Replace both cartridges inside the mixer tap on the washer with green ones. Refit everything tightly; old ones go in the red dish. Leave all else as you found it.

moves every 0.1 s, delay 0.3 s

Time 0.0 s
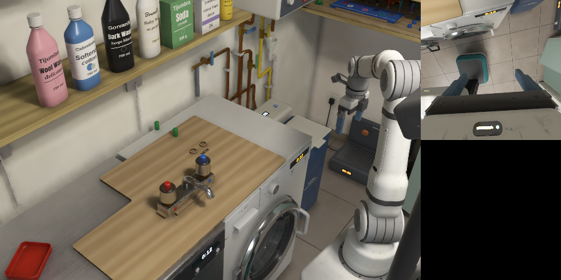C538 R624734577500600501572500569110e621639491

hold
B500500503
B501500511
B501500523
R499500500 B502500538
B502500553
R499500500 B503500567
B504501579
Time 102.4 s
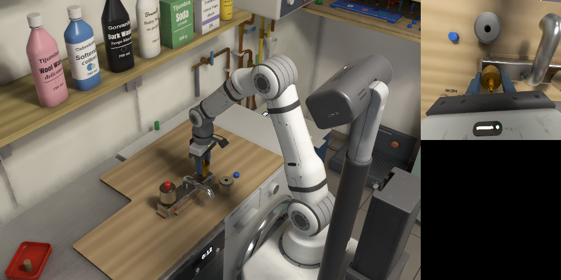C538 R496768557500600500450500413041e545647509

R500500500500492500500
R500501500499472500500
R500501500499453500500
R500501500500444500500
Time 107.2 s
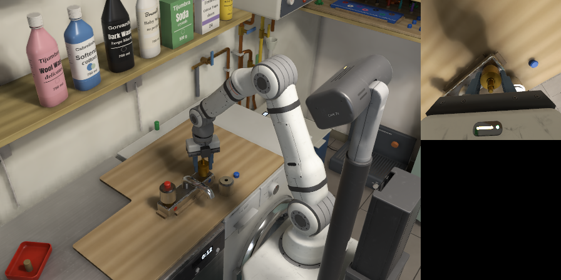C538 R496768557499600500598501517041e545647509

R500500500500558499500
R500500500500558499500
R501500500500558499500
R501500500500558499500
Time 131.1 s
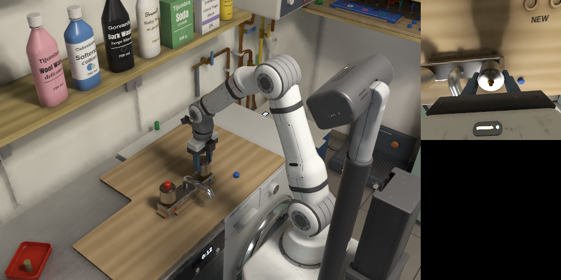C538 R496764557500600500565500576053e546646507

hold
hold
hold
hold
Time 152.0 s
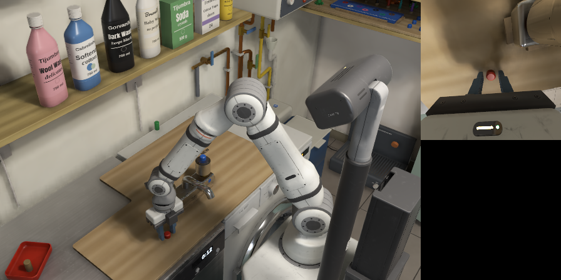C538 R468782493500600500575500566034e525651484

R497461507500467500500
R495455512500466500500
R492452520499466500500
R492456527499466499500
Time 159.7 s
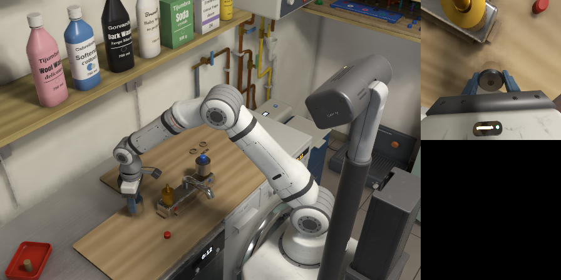C538 R440777521500600500491500400053e511663498

hold
hold
hold
R500494500
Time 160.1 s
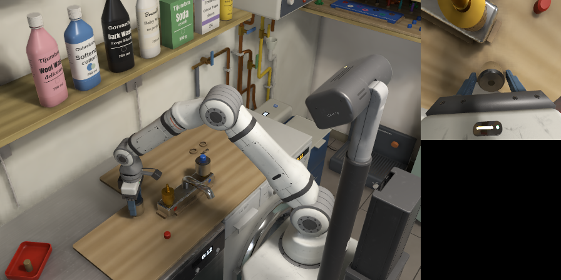C538 R440778521500600500491500400067e511664498

R500487500
R500477500
R501472500500500500488
R507471500500501500500
R517473501500502500500
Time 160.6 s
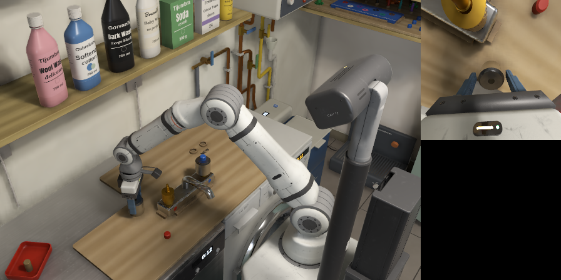C538 R440776521500600500491500400067e512663498

R531475502500503500500
R541475502500503500500
R547479502500503500500
R547486502500503499500
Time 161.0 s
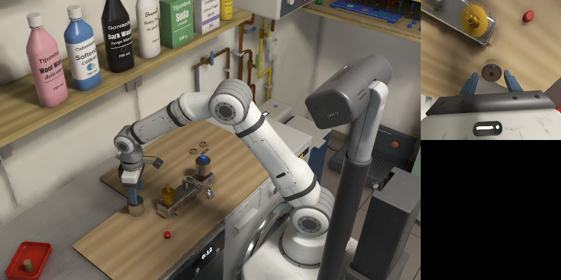C538 R443765521500600500490500401055e518657496

R538497502500503499500
R526507502500503499500
R513517501
R505522500
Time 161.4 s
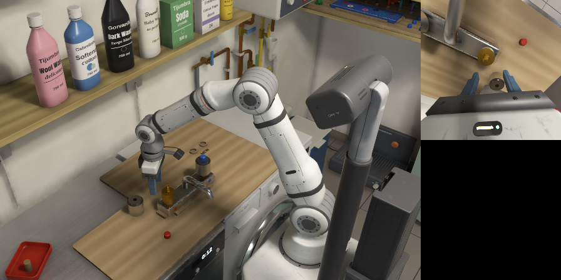C538 R460757522499600500486500401055e533648494

R501522500
R499519500
R500514500
R500510500
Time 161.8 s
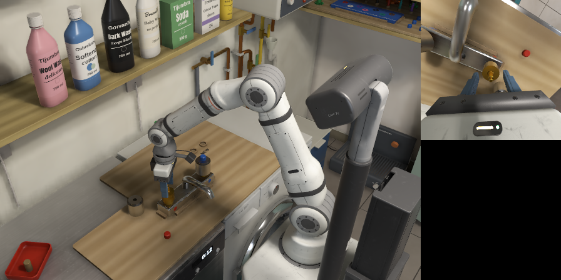C538 R468762522500600500483500401055e535647494

hold
R500501500
hold
R500500500500500500460
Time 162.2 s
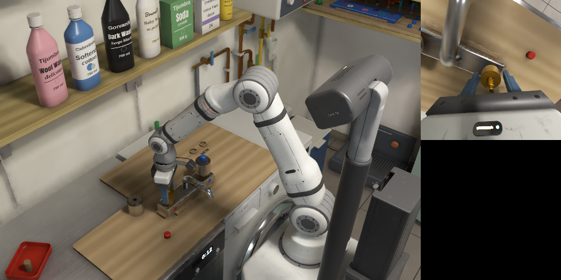C538 R467768522500600500483500401055e532649496

R500500500500500500460
R500500500500500500460
R500499500500500500460
R500499500500500500490
R500499500500500500490
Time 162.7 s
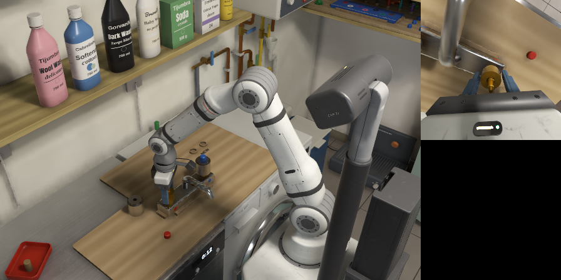C538 R467769522500600500483500401046e532649496

R500499500500500500490
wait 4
R500499500500477501500
R500499500500454501500
R500499500500442500500
R500499500499442500500
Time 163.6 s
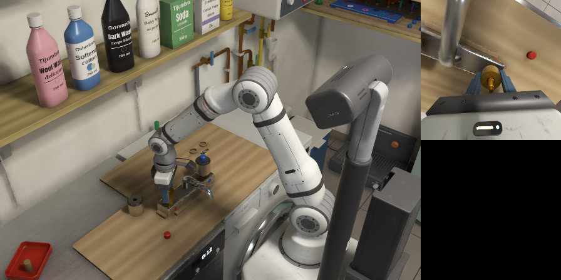C538 R467769522500600500483500401041e532649496

R500499500499441500500
R500499500499441500500
R500499500499441500500
R500499500499441500500
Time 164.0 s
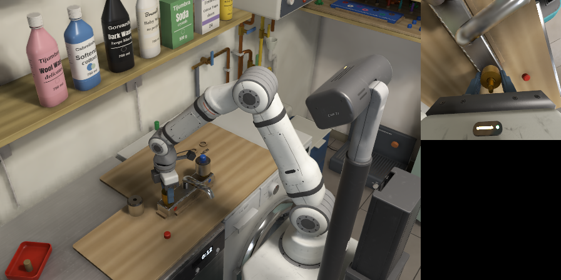C538 R467769522500600500551500414041e532649495

R500499500499441499500
R500499500499441499500
R500499500499441499500
R500499500499441499500
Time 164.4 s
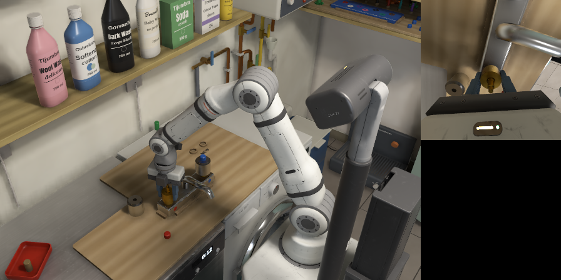C538 R467769522500600501598500479041e532649495

R500499500499441499500
R500499500500441499500
R499499500500441500500
R499499500500441500500
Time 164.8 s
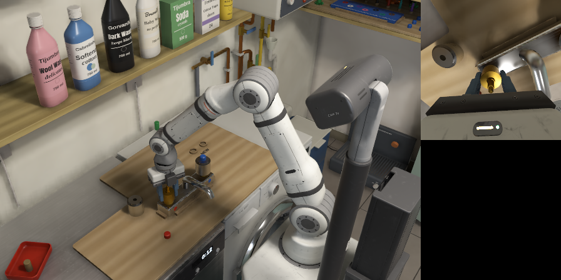C538 R467769522500600500582500557041e532649495

R499499500500441500500
R499499500499441500500
R499499500499441500500
R499499500499441500500
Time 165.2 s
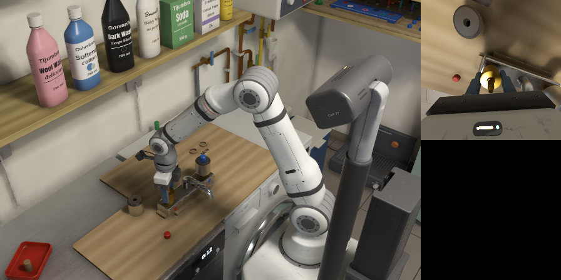C538 R468769522500600500514500599041e532649495

R499499499499441500500
R499499499499441500500
R500499499499441499500
R500499499499441499500
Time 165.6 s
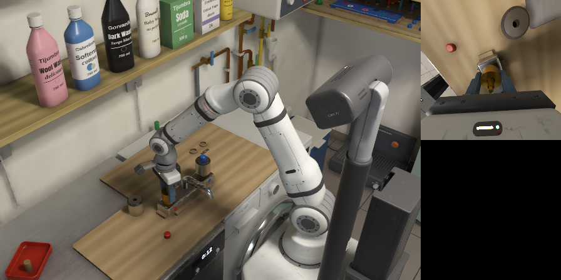C538 R467768523500600501437499578041e532648495

R500499499499441499500
R500499499499441499500
R500499499499441499500
R500499499500445499500
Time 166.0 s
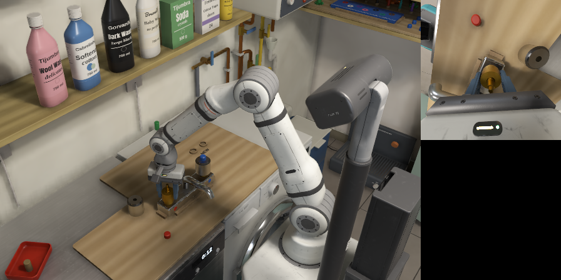C538 R467768523499600501400499506041e532648495

R500499499500464499500
R500499499500485499500
hold
hold
